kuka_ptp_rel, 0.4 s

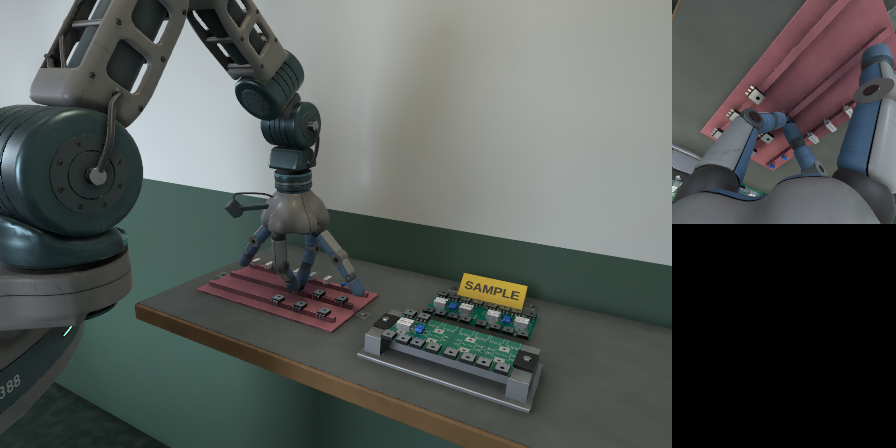R joints -9 -46 25 115 0 36 -2, 440 327 35, 4 6 -100, 56 83 7, 2, tips 0 -9 158, 117 0 144, 0 12 158, -117 0 144. Torso joints 558. Base. Camera 455 -417 341, 6 96 -27, 100 -6 3

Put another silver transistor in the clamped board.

PTP_REL {A1 0.28, A2 0.39, A3 -2.84, A4 -0.65, A5 -0.07, A6 3.47, A7 -0.62}
GRIP(0.0)
SET_index({index_x -1.3, index_y 0.0, index_z 0.8})
SET_ring({ring_x 1.3, ring_y 0.0, ring_z 0.8})
